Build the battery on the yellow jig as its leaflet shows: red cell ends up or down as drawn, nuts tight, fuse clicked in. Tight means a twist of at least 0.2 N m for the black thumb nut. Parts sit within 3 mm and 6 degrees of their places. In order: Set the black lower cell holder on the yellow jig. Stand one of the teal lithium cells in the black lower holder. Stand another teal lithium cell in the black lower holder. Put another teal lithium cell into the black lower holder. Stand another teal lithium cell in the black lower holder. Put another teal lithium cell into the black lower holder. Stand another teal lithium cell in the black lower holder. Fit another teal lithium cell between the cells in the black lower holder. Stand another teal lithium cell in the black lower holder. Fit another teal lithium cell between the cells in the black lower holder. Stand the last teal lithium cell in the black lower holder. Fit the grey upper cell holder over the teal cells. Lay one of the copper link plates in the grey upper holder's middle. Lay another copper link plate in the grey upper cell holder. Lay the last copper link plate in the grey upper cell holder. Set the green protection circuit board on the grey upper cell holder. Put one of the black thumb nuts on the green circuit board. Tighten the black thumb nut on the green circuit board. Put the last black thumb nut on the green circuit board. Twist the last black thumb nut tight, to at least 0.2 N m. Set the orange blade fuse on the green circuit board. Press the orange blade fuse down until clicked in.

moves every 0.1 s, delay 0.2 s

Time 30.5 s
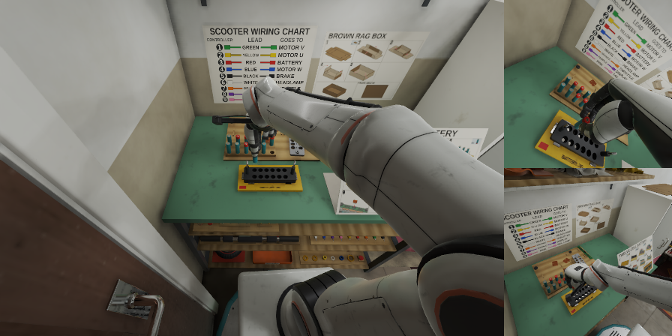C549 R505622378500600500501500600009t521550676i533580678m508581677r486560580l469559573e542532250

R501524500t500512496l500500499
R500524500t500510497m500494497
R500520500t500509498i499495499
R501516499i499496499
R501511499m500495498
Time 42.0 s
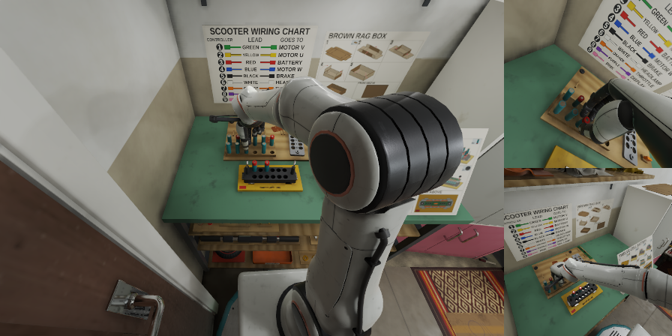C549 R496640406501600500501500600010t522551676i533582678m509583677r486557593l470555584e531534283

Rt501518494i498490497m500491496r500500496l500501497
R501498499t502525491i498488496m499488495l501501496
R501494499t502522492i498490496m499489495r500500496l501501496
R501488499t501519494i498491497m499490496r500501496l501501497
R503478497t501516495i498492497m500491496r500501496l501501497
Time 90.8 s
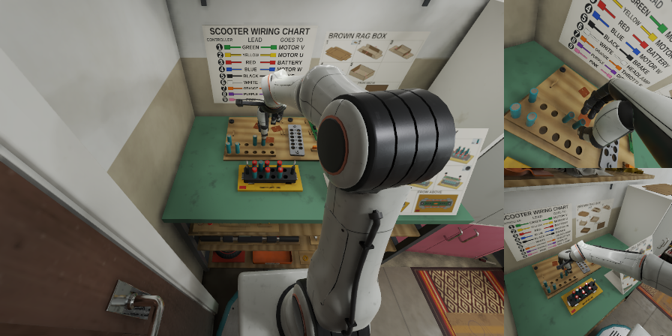C549 R516634418500600499501501600028t521542677i534591678m509591678r486557594l469555585e535536289

R501514500t500505500i500495500m500494500
R501511499t500505500i499495500m500495500
Rt500504500
R500501499t500503499m500498499
Rt501512496i499494498m500494497r500501497l501501497
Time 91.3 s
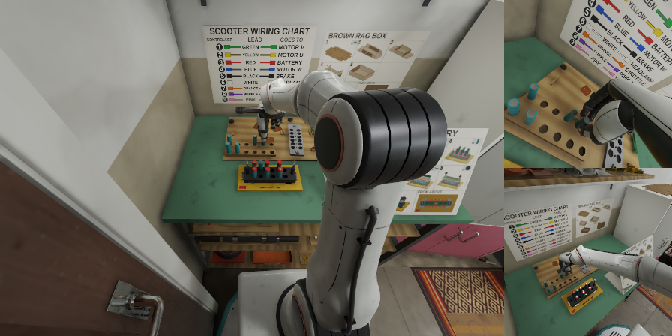C549 R516640419501600501501499600012t522549677i534582678m509583678r486557594l469555585e534537290

Rt502519493i498490496m500491495r500500496l501501496
Rt501517494r500500496
R501498499t501516495m499492497r500500496l501501496
R501494499t501517495m499491497r500500496
R501488499t502518494i498490497r500500496l501501497
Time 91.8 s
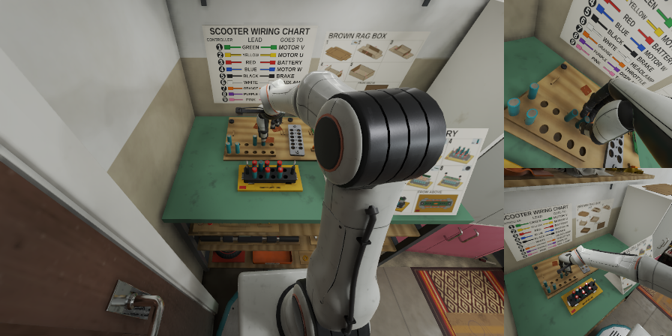C549 R516640419501600501501499600008t522552676i533581678m509581677r486557589l470557580e534537290

R501478496t502517495i499491497m500492497r499501496l500501497
R502470492t501515495m500493497r499501496l500500497
R504469481t501512496i499492497m500494497r500501496l500501497
R506474469t501510497i498494498m500495498r500501497l500501497
R507481459t501509497i498495498m500496498r500501497
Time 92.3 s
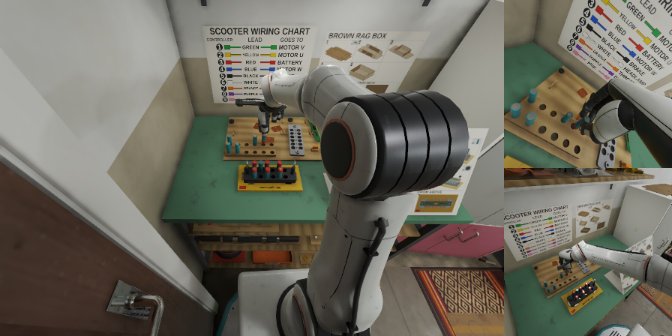C549 R517629415501600501501499600007t522552676i534581678m509580678r486558583l470558575e536534283

R508486453t501508497m500497498r499502498l500501498
R509488450t501508498
R509489450r499502499
R509492453t501513496i499493498m499494498r500502499
R508496459t501514496i498492498
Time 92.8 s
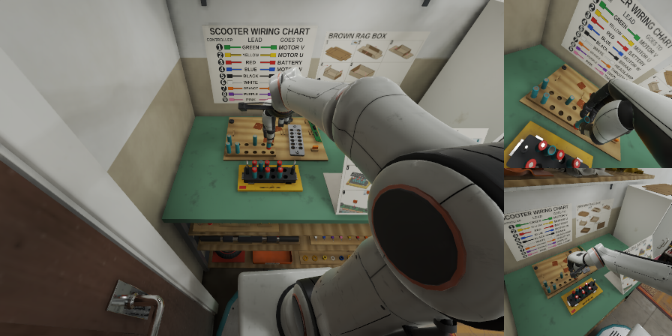C549 R520621391501600503501497600008t522551676i534581678m509581677r486560580l469560572e539531257

R505500471t501513496
R503502482t501512497i498493498m500495498
R502503492t501510497i499494498m500496498
R501501497t501508498i499495498m500497499
Rt501506498i499496498m500498499
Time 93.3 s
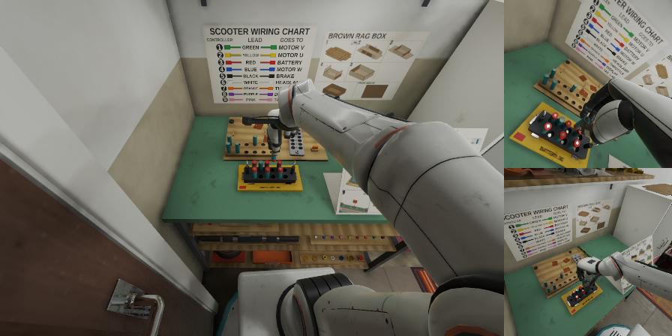C549 R523620377501600502501498600008t521552676i533581678m508580678r486561579l469560572e541533243

Rt501505498
R500500500t501504499i499497499m501498499l500500501
R500503500501500500500t501506498i499496499r500500501
R501508499502500501500t502511497i499494498m500496498
R501517499502500502500t501509497r499500500
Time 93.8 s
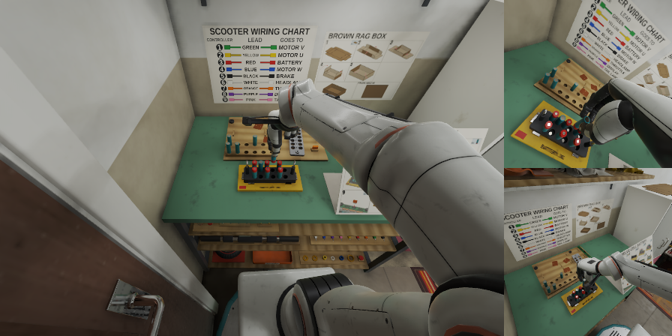C549 R523621377501600502501498600009t521551676i533581678m509581678r486561580l468560572e541533243

R501523499t501507498i499495498m500497499
R501526499501500501500
R501522499t501510497i499494498m500496498
R501517500t502512497i499493498m500495498
R501513500
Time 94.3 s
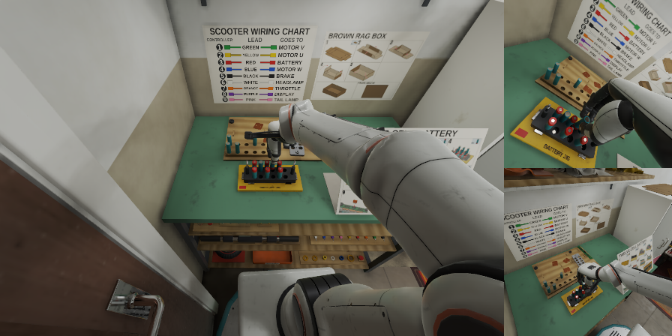C549 R523632377499600504501496600008t521551676i534581678m509581678r485561580l468560573e541532246

R501509500
R500511498t501511497
Rt501509497i498495498m499496498
Rt500508497
Rt501507498m500497499
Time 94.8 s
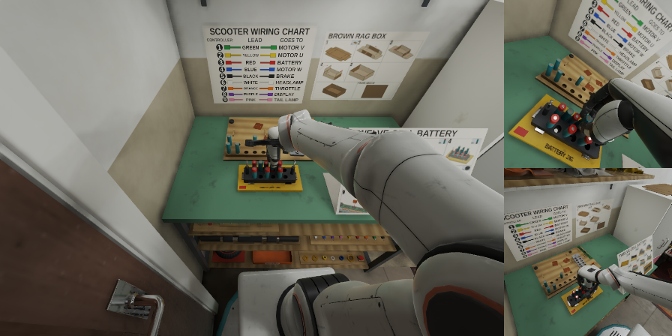C549 R523636377499600505501495600007t522552676i534580678m509581677r485561580l468560573e540532248

Rt501509498i499494498m500496499
Rt501513496i499492497m500494498
hold
Rt501512496
Rt501511497i498493498m500495498
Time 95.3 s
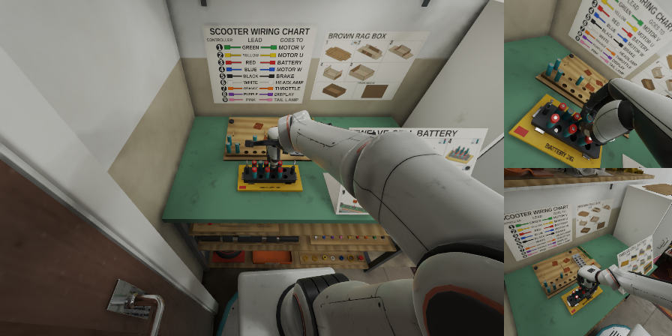C549 R523636377499600505501495600007t522552676i534580677m508581677r485561580l468560573e540532247

Rt501510497
R501499499
R501495499i498494498
R500487499t501509497m500496498
R500479499
R501477499t501508498
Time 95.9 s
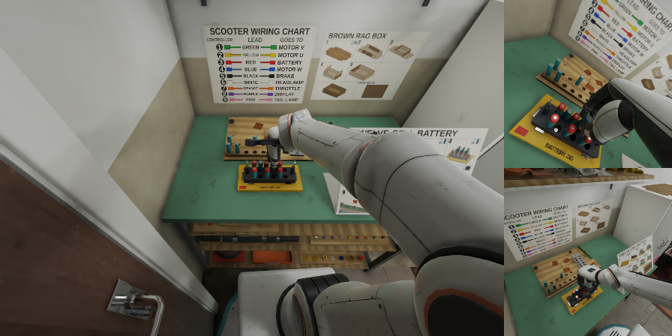C549 R523634377499600504501496600007t522552676i534581678m508581678r485561580l468560573e541532246

R501478500
R500483500t501510497
R500489500
R500495500
hold
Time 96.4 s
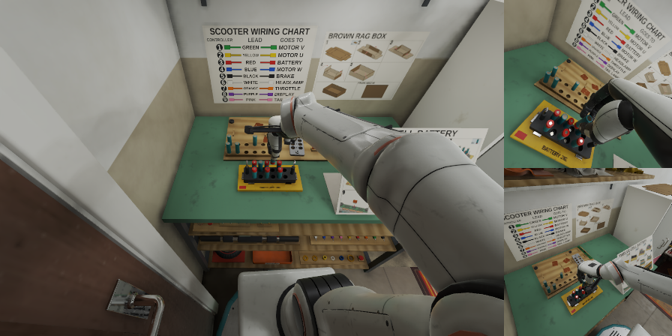C549 R523624377499600504501496600008t522552676i533581678m508581677r485561580l468560573e541533242

hold
R501500500501500499500t501509497m500497499
R501502500502500498500
R501507500503500498500
R501512500503500498500
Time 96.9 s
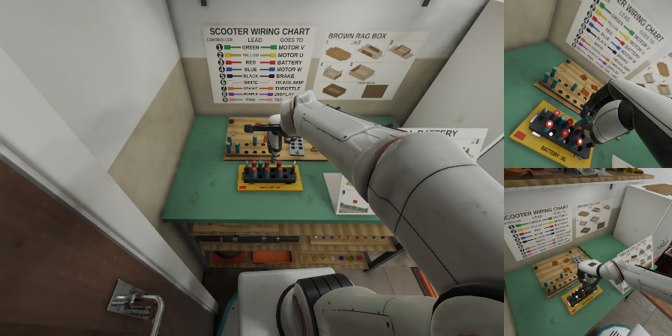C549 R523624377500600505501495600008t522552676i533581678m508581678r485561580l468560573e541533242

R501514500
R500514499501500499500
R500512500501500500500
R501508500
R501504499
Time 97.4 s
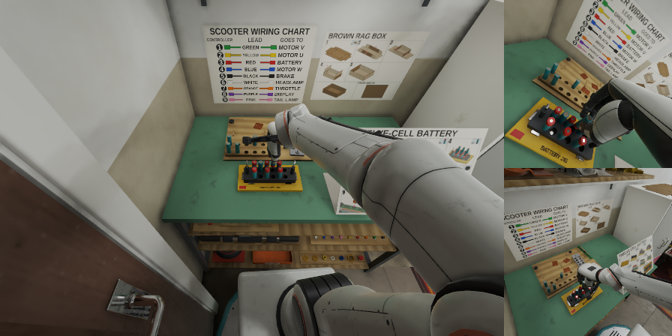C549 R523631378502600509501491600008t522552676i533581678m508581678r485561580l468560573e541533244

hold
hold
hold
R500500500
R500501500
R501503500
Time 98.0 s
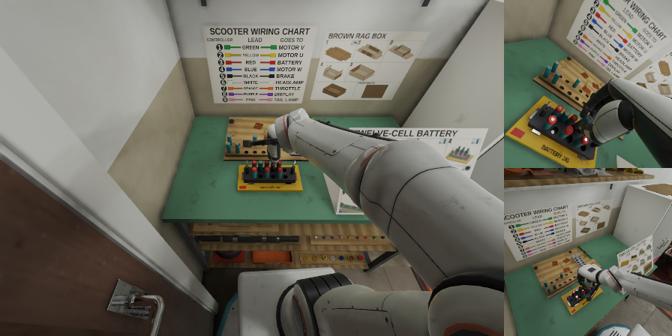C549 R523632377502600509501491600008t522552676i533581678m508581678r485561580l468560573e541533244

R501505500
R500506500
R500506500
R501506500
R501506500
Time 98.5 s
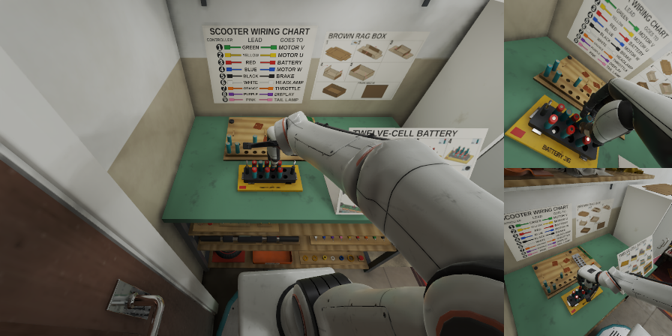C549 R523635378502600509501491600008t522552676i533581678m508581678r485561580l468560573e541532245

R501507499
R500507499
R500505500
R501503500
hold
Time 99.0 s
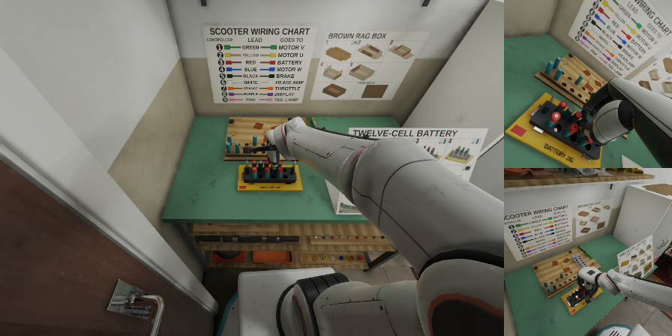C549 R523639378502600509500491600008t522552676i533581678m508581678r485561580l468560573e541532247

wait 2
Rt500505499i499496499m500498499
Rt500499500i500499500m500499500
Ri500501500m500501500
Rt500499500i500502500m500502500
Rt500499500i500503500m500503500
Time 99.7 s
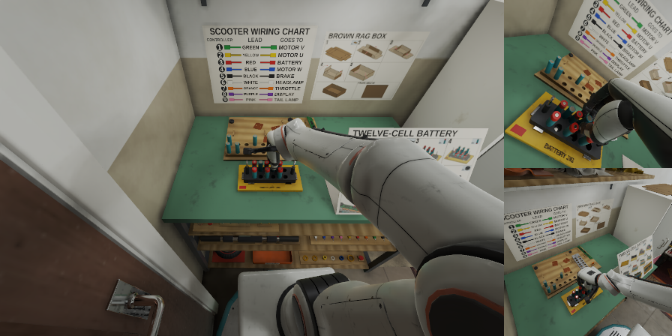C549 R523639378502600509501491600010t521550676i534581678m508581678r485561580l468560573e541532247

Rt500498500i500503500m500503500
Rt500492500i500508500m500508500r500499502l501497503
Rt500493500r501497509l500498504
Rr500499507l501498508
Ri500501500r500499504l501499505
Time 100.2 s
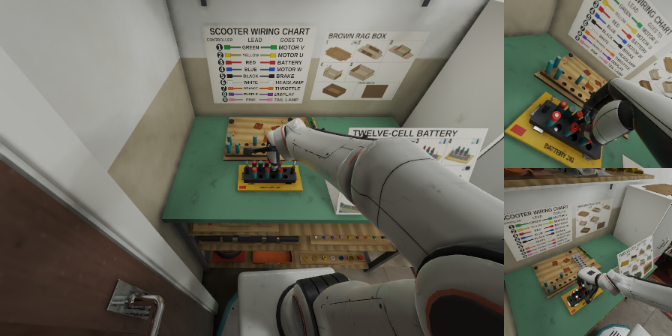C549 R523639378502600509501491600022t521545676i534588678m509589678r485560582l469558574e541532247

R500495500r500500503
R500487500l501500502
R499476500r500500503l501500502
R497466502r500500503l500500502
R490467508499500500500l500500502
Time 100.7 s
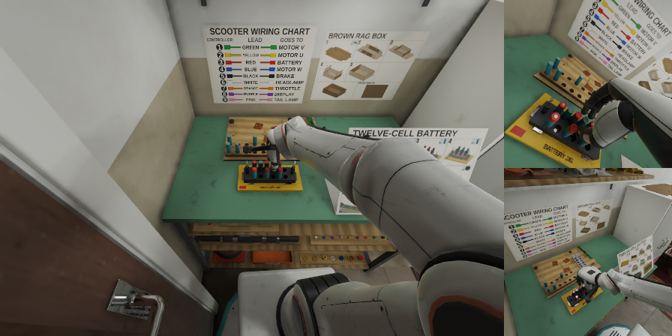C549 R523635378502600509501491600028t521542676i534591678m509591678r486558590l469556581e541532245

R480479517498500500500r500499502
R469494526497500500500r500499502l501499501
R463506531497500500500l501499501
R459512534497499501500
R457513535498499501500
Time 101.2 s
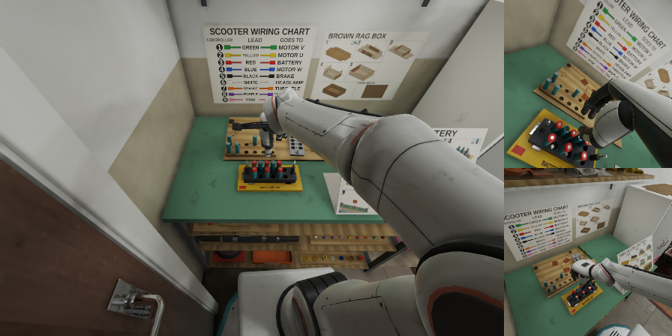C549 R513625386502600506501494600028t521542676i534591678m509591678r486557594l470556584e540531256

R460513533499500501500
R462512531499500501500
R470511524499500502500
R481508516
R491504508501500501500
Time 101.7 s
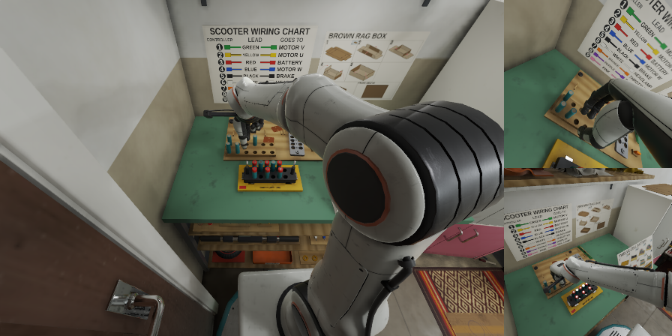C549 R491632404502600500500500600028t521542676i534591678m509591678r486557594l470555584e531534281

hold
hold
hold
hold
hold
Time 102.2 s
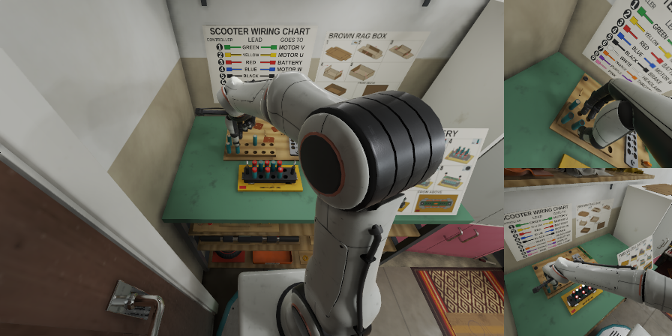C549 R487634407501600500501500600028t521542676i534591678m509591678r486557594l470555584e529535284

R500506498t500501501i500497500m500497500
R500513497t500507501i500495500m500492500
R500514497t500510500i500495500m500495500
R501510498t500506500i500495500m500495500
R501505499500500501500t500504500i500495500m500496500
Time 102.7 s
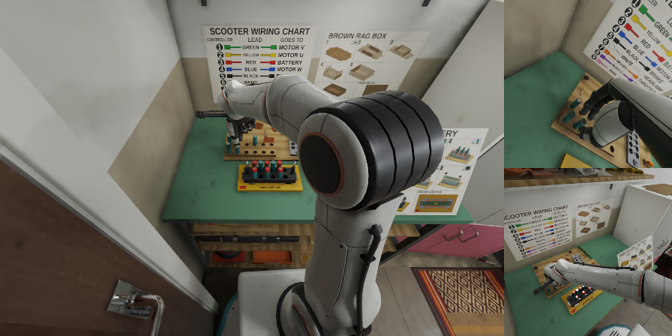C549 R487638406501600500500500600020t521546677i534587678m509586678r486557594l470555584e529535285

R501502499t501507498i499496499m500496499r500500499l500500499
Rt502517494i498493497m500492496r500500496l501501497
Rt502521492i498491496m500491495l501501496
Rt501516494i499492497m500492496r500500496l501501496
R501498499t501516494i499491497m500491496r500500496l501501496
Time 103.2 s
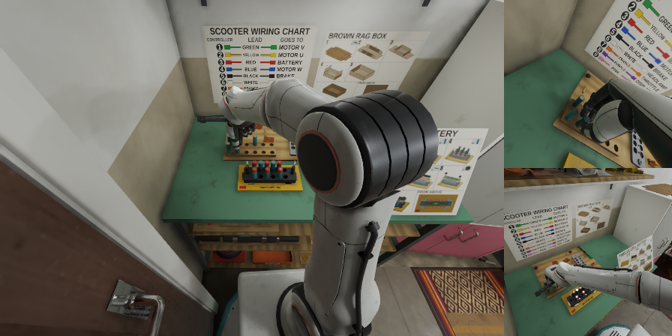C549 R487640406500600500501500600008t522553676i533583678m509582677r486557591l470556582e529535285

R501494499t501518494i498490497r500500496
R501487499m499490496r500501496l500501497
R502476498r500501496l500501497
R506467496m499491496r500501496l500501497
R516467490t501516494i499492497r499501496l500501497
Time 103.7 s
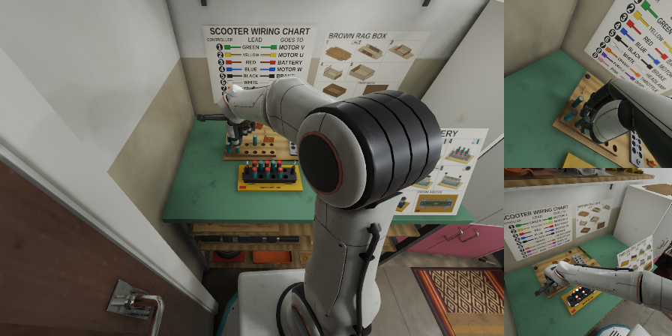C549 R487637406500600500500500600007t522554676i533582678m509582677r486558585l470558577e529535283

R527473484t500515495m500493497l500501497
R537482478t500514495r499502498
R543488474t500513496i498493498
R546491472r500502499
R546491472
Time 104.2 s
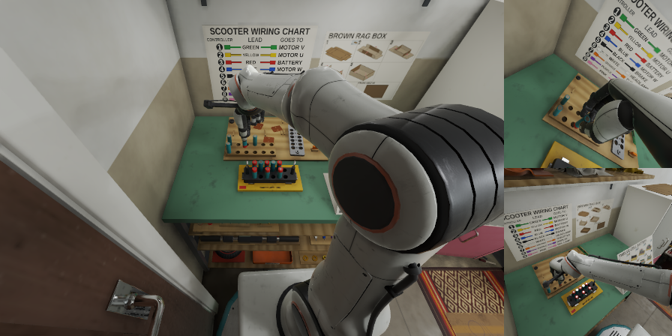C549 R500623398500600501500499600007t522554676i534582677m508582677r486559580l469559572e537531268

R546492472t500513496i499494498
R546493472t500512496m500494497
R544496474
R538500477t500511497i499495498m500494498
R527503484
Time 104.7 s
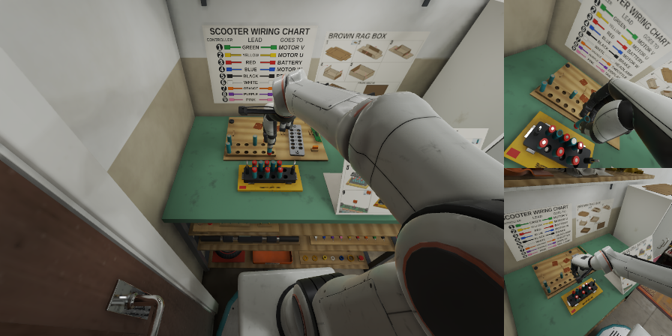C549 R524619384500600501501499600007t522553676i534582678m509582677r486560580l469559572e540532248

R517504490
R508503496
Rt499509497m500495498
Ri499496498
Rt499508498i499496499
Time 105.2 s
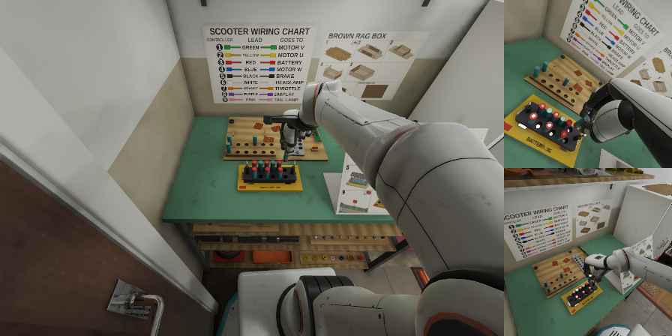C549 R535620377500600500501500600008t522553676i534582677m509582678r486560580l469559572e539533243

R501500499
R501503499t499507498
R502507499501500499500t499505498i499498499m500497498
R502516499t499504498
R501524499t499504499i499499500m500498499l500500501
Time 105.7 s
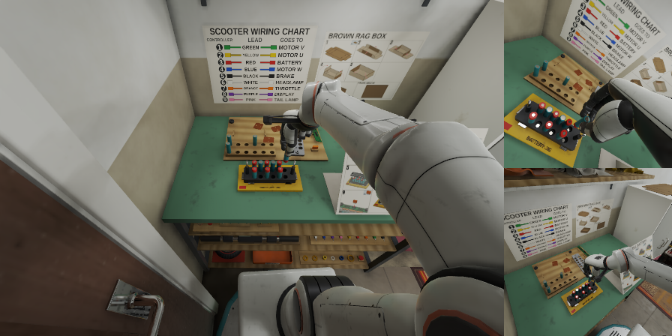C549 R535621377501600500501500600008t521553676i534582678m509582678r486560580l469559572e539533243

R501525500t499506499i499498500m500497499r500500501
R501522500t500510497i499495499m500495498
R501518499t500512496i499494498m500493497r500501500
R500515499t500511497m500494498
R500510499t500509497i499496498m500495498r499501499l501500499
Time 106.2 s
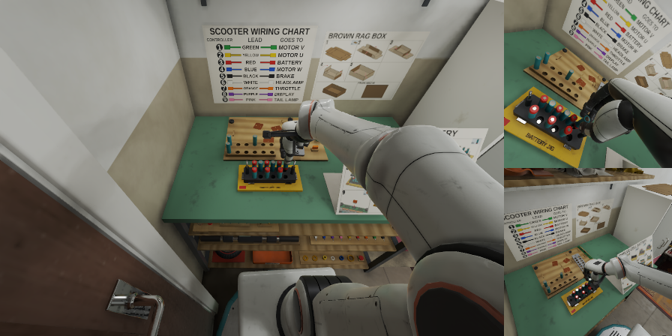C549 R535633377501600500501500600008t521553676i534583678m509583678r486560581l469559573e539532247

R501510499i499495498
R501507499t501508498i499495499m500497499
Rt501508497i498493498r500500499
Rt501510497i498492497
Rt501509497i498493497
